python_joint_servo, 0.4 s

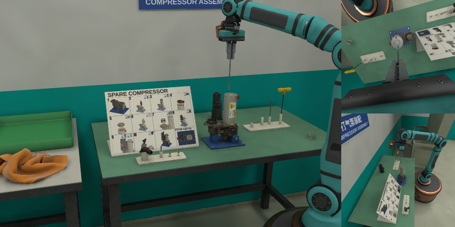R joints -21 -5 84 0 101 31, 549 184 1162, 0 0 -100, 17 98 0, 7. Camera -814 1163 1444, 85 -42 -32, -44 -90 0
arm.servo_j([-0.360, -0.092, 1.465, 0.002, 1.766, 0.536])
arm.gripper.move(0.007)

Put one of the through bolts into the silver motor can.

arm.servo_j([-0.360, -0.097, 1.483, 0.003, 1.749, 0.538])
arm.gripper.move(0.000)
